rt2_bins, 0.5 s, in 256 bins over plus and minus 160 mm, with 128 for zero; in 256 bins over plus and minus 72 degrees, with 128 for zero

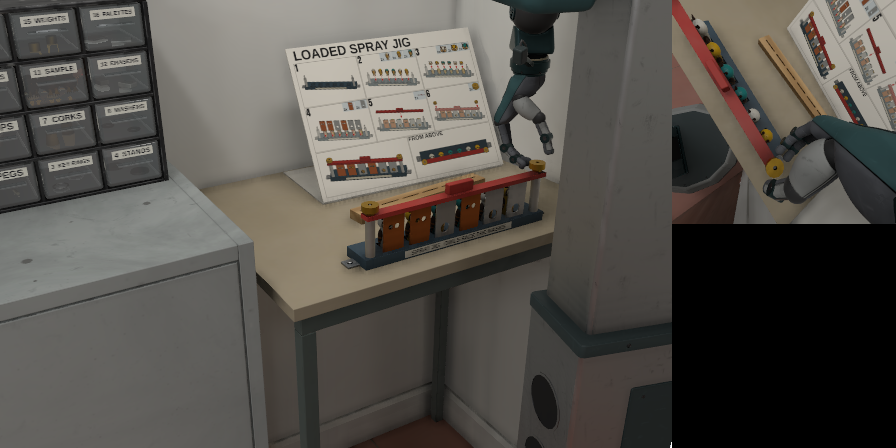R 371 -81 122, -52 -31 -80, 68 42 -60, 38, tips 15 20 125, 24 74 126, 7 74 125. Base. Camera -722 516 551, 89 -20 -42, -23 -97 -2

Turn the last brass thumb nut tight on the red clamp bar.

0 123 130 128 128 128 233 154 128 128 128 128 128 128 128 128 128 128 128 128
